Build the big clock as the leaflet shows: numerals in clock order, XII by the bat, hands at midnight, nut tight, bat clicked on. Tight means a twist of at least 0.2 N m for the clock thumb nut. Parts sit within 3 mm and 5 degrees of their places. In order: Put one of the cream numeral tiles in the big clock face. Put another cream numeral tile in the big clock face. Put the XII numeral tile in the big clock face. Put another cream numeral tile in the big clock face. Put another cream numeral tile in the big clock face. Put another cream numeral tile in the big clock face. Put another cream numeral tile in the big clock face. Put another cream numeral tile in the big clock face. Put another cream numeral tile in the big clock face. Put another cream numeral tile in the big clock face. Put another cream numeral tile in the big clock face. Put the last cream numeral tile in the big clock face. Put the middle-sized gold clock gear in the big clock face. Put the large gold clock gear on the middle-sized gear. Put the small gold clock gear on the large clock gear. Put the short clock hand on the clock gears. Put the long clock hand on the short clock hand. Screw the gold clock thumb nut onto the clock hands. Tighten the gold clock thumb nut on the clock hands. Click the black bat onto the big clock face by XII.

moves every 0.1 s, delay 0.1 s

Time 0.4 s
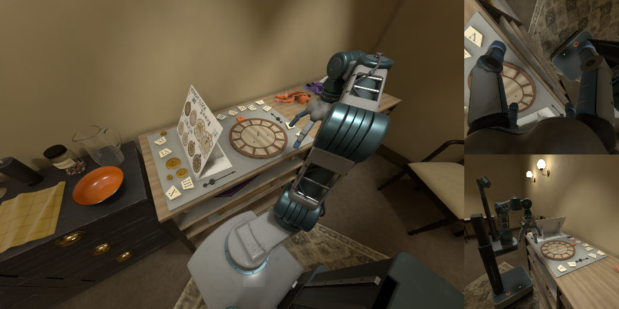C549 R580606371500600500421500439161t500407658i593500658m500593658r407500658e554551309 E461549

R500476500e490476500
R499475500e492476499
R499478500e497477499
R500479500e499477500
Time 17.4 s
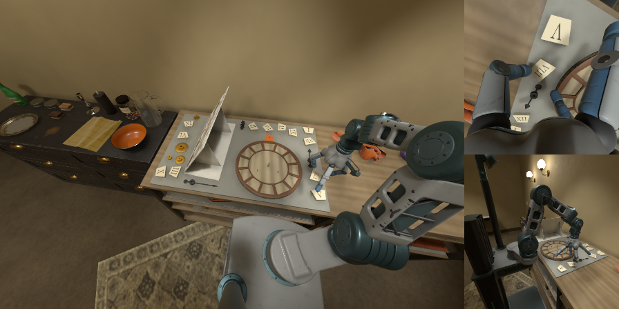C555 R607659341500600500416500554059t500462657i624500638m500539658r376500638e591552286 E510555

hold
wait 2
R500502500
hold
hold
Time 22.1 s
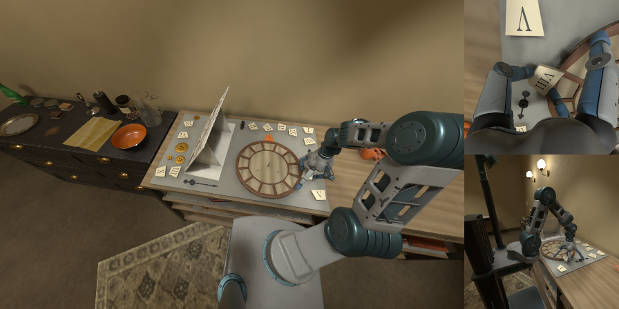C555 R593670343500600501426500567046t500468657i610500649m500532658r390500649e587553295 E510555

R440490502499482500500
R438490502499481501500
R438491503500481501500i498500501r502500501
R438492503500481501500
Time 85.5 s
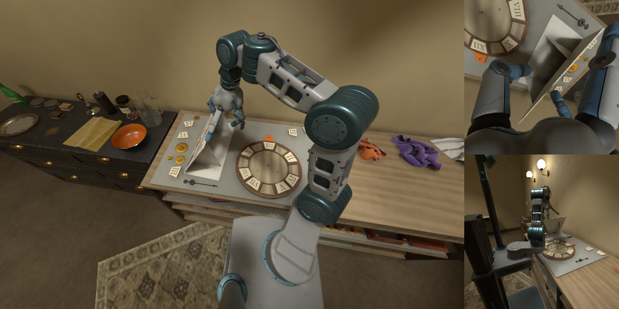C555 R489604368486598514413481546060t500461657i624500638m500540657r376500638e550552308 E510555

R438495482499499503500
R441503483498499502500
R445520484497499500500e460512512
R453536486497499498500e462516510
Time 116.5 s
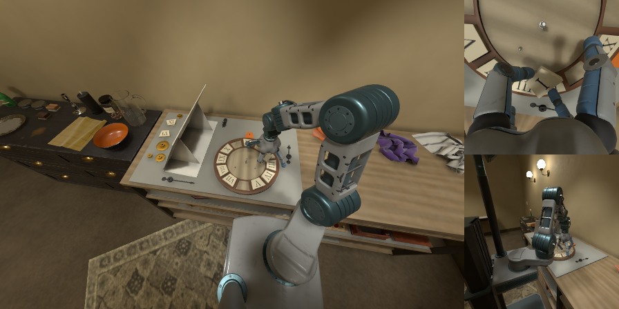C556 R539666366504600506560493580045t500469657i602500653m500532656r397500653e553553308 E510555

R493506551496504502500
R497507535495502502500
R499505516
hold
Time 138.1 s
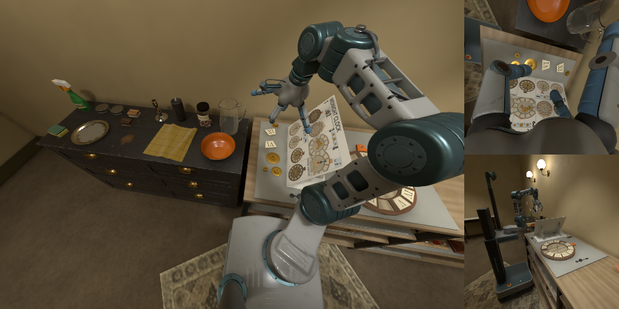C555 R544599368492597522565489576058t500461658i624500638m500538657r376500638e570548286 E510555

B504500499
hold
hold
hold
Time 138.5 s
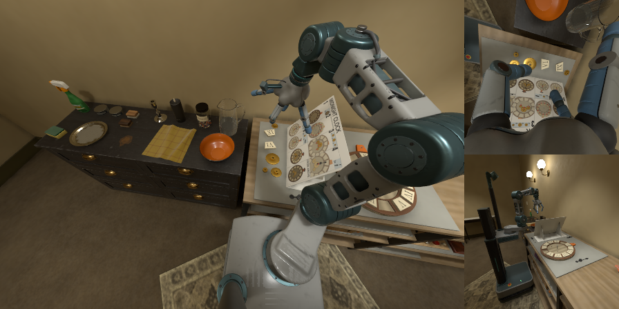C555 R544599368492597522564489576058t500461658i624500638m500538657r376500638e570548286 E510555

hold
B500500500
hold
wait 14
E491499
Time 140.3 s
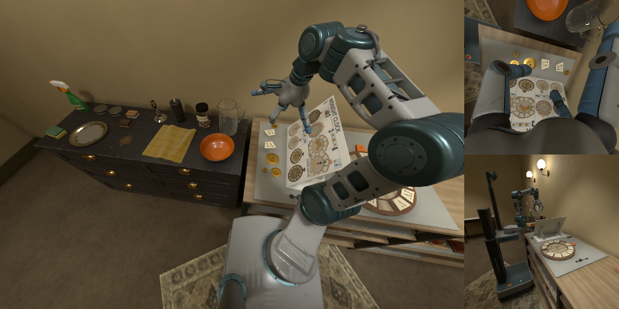C555 R544599368492597522564489576058t500461658i624500638m500538657r376500638e570548286 E510555

E467495
E433491
E400486
E378483
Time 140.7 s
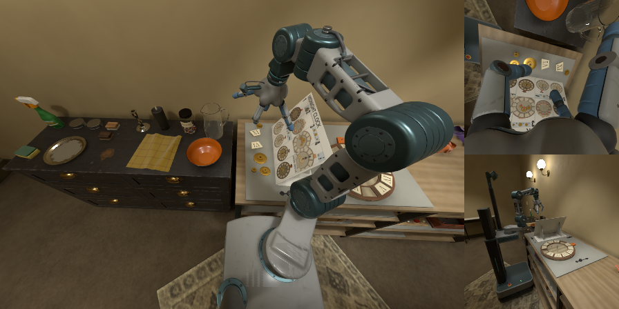C554 R521599374488597520551489585058t500461658i624500638m500538657r376500638e560548297 E500554

E370482
E378483
E401486
E436491
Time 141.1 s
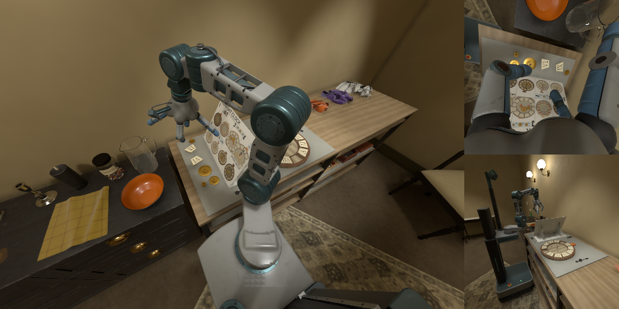C549 R445601364480597511500489599058t500461658i624500638m500538657r376500638e518549319 E469549

hold
hold
hold
hold
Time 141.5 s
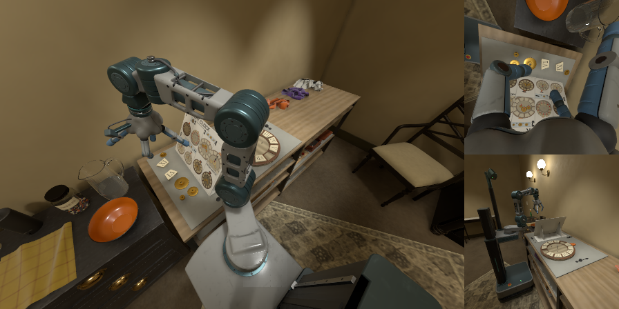C548 R424601354478597508484489598058t500461658i624500638m500538657r376500638e504550320 E460548

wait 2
R496511506501496499500t500499500m500501500
R491521513501490497500
R486532520502485496500
R483539526503482496500
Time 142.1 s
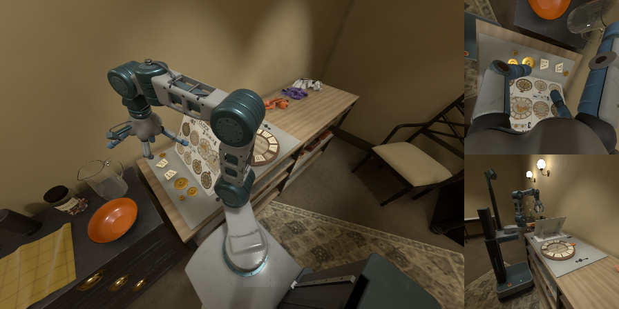C548 R423603355479597507479488597059t500461658i624500638m500539657r376500638e501550322 E459548

R481545530503479495500
R478550533503477494500
R477552534502476494500
R477552534502475495500
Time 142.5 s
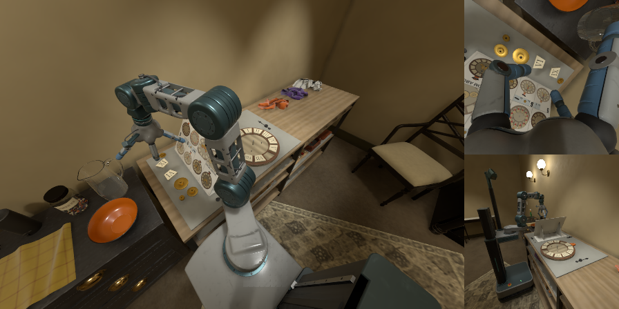C548 R415622368486599505449489585060t500461658i624500638m500539657r376500638e487552330 E459548

R478552534502475495500
R477552534502475495500
R477552534501475495500
R478551534501476496500
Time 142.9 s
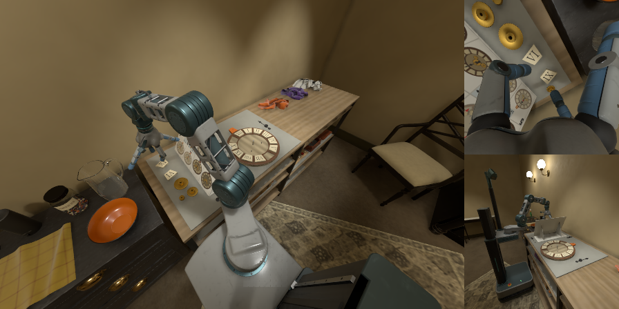C548 R406644382493600502421493561060t500461658i624500638m500539657r376500638e469561342 E459548

R480547531501478497500
R482541526501481497500
R487532518501487498500
R492524511501492499500
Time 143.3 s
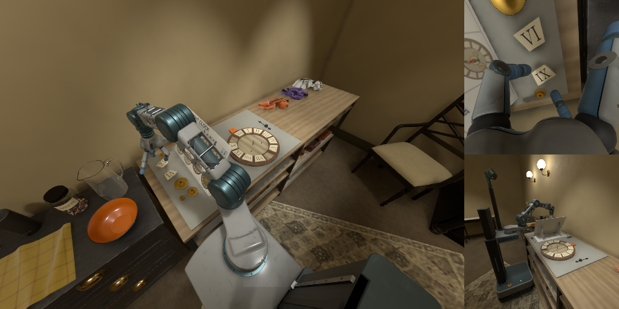C548 R398663394499600500405499532060t500461658i624500638m500539657r376500638e453577353 E459548

R496513505
hold
R500501500
R501501500500500500500
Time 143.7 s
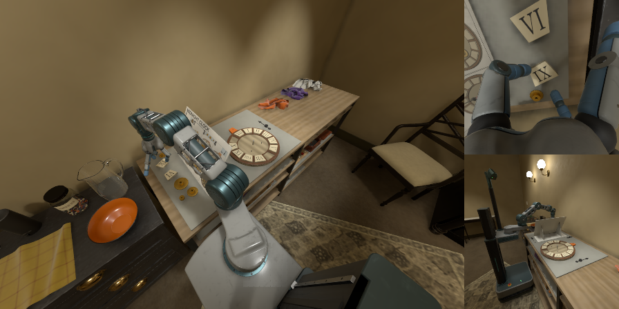C548 R396669397500600500403500525060t500461658i624500638m500539657r376500638e450583355 E459548

hold
hold
R500513499
R500525498
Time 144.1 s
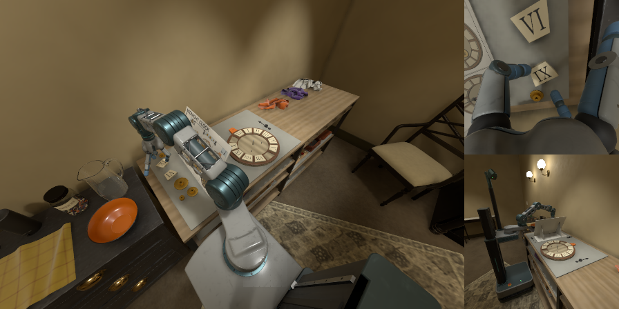C548 R396669398500600500403500525060t500461658i624500638m500539657r376500638e450583355 E459548

R500527499
R500518500t500506500m500494500
R501509500t500512500m500488500
R500504500t500503500m500498500
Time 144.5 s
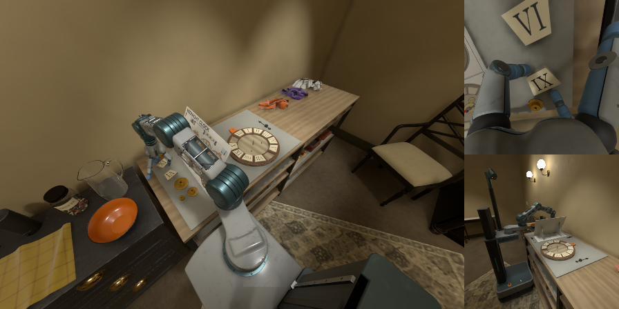C548 R396678397500600500403500525058t500462658i624500638m500538657r376500638e448586356 E459548

Rt500504498i498500502m500494498r502500502
R500500500t500504498i494500505m500492497r506500505
R500494500t500506498i493500506r507500506e505497499
R501487500i493500506r507500506
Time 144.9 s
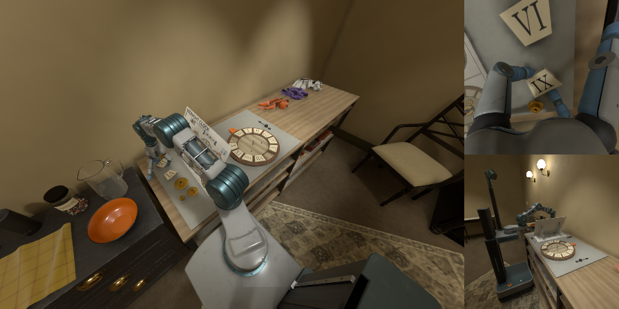C548 R396679397500600500403500525046t500468657i622500640m500533657r378500640e448586356 E459548

R505477503i493500505r507500505
R510468505500500501500t500504499i493500505r507500505
R518458509501499502500i494500504r506500504
R524451511502499502500i493500504r507500505
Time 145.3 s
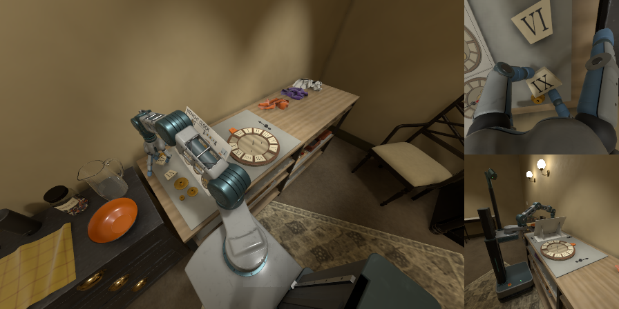C548 R398670398499600500403499525046t500468657i613500647m500532657r387500647e452582356 E459548

R527447512503499503500i494500504r507500504
R528446512504499503500i494500504r505500503
R531446513504498503500i495500503
R531447513504498503500i497500501r503500502
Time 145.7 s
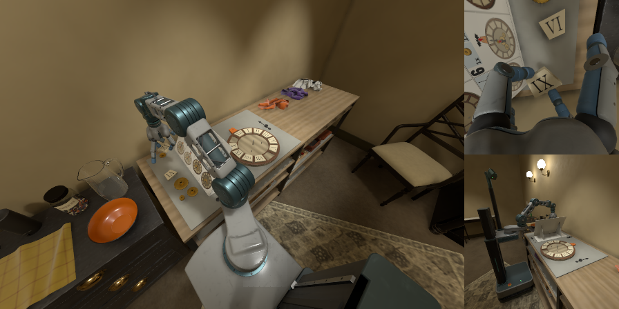C548 R409648403495600505403494524046t500468657i606500652m500532657r394500652e465570353 E459548

R531447514504499503500
R531447514505499503500i499500500r502500501
R532449515505499503500
R535452516505499502500
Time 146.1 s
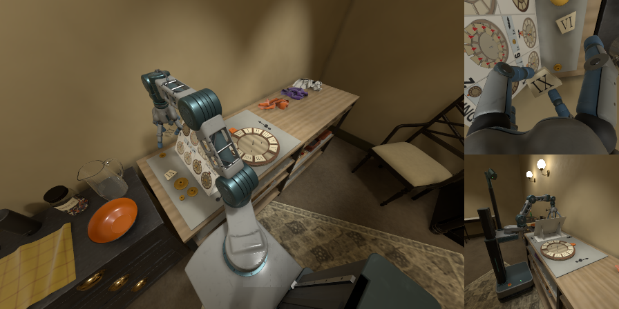C548 R421625409489599512403487521046t500468657i603500653m500532657r397500654e478561349 E459548

R542462520505498501500
R549473523505498500500
R555484526504498498500
R556491527503498497500
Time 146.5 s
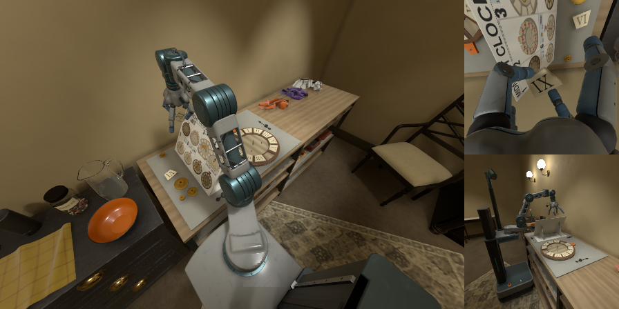C548 R439608417487597519403484517046t500468657i602500653m500532657r397500653e489557347 E459548

R557493527503498497500
R559491528502498497500
R560492529501498496500
R557499529500498496500
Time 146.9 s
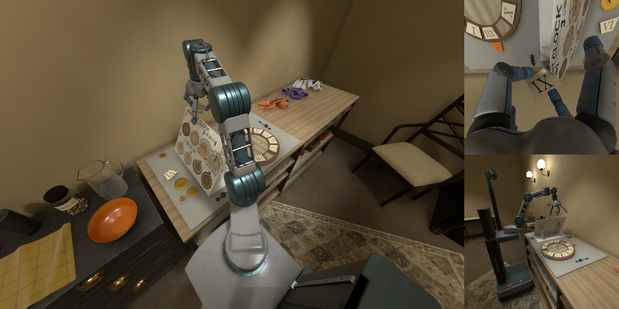C548 R463603428490597522402487513046t500468657i602500653m500532657r397500653e498557349 E459548

R543513521499499497500
R528526513499499498500e510504508
R518533509499499498500e506503505
R516534508498500498500e505504505
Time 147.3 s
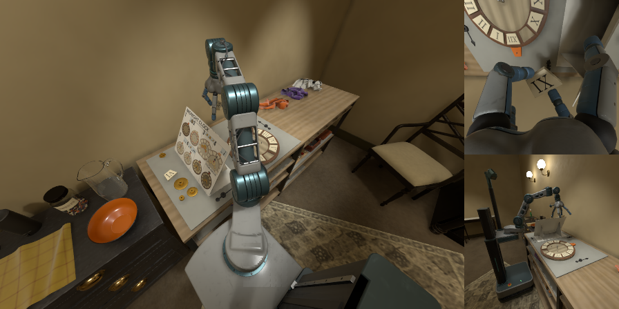C548 R481607437493598521401491511046t500468657i602500653m500532657r397500653e504559355 E459548

R514535506498500498500e504504506
R511537504498500498500
R508537503498499499500
R509539504497500499500
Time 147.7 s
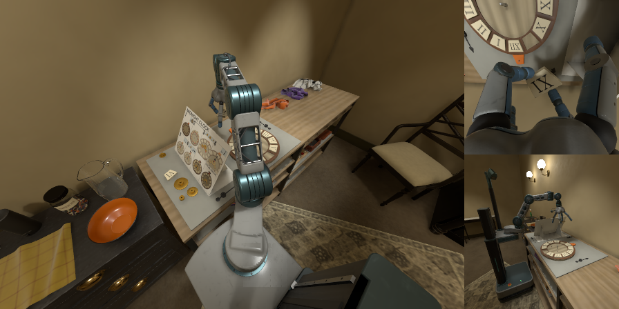C548 R487622440496598517401494510046t500468657i602500653m500532657r397500653e507561358 E459548

R514546507496500498500
R519555509495499498500
R522560511494499498500
R523559511494499499500
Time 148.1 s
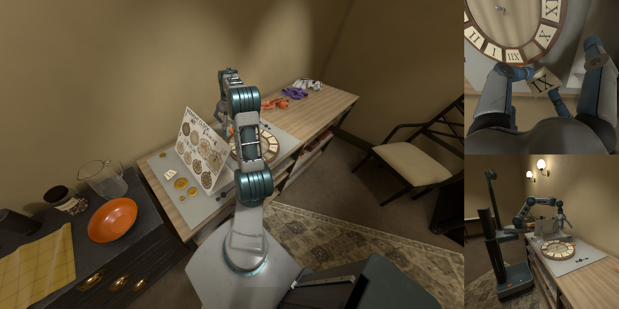C548 R493641442498599511400497510046t500468657i602500653m500532657r397500653e508566365 E459548

R519553510495499499500
R516546508496499499500
R512535506496500499500
R507526503497500499500
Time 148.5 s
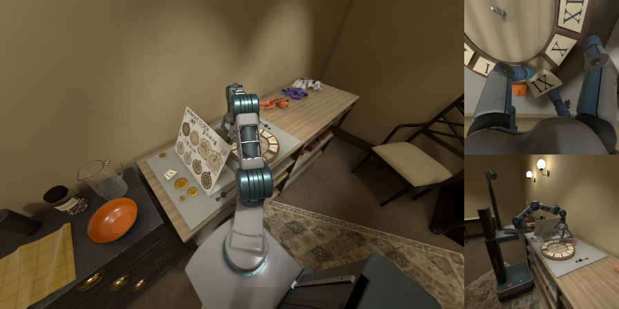C548 R502663446499600503400499508046t500468657i602500653m500532657r397500653e510578376 E459548

R503514501
R500505500500500500500
hold
hold
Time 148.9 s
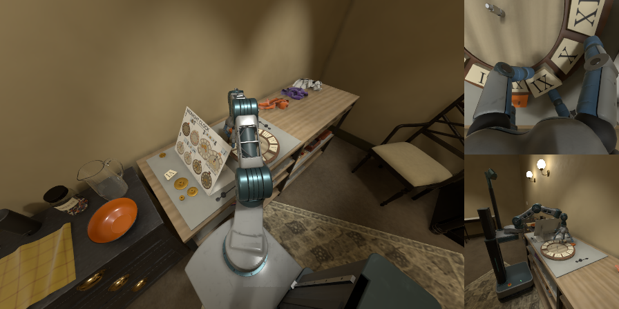C548 R504670447500600500400500508046t500468657i602500653m500532657r397500653e510583379 E459548

hold
hold
hold
R500501502
hold
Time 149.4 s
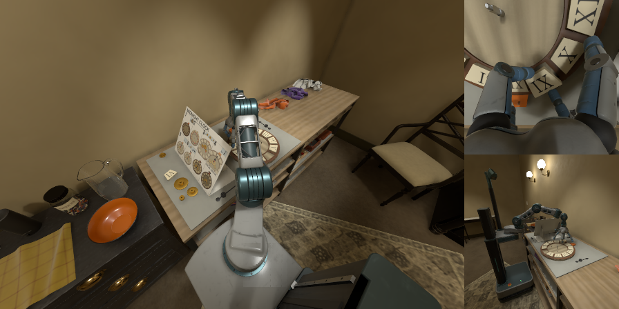C548 R503669447500600500400500508046t500468657i602500653m500532657r397500653e510583379 E459548

hold
hold
R500506498500504500500
R501511497500507500500
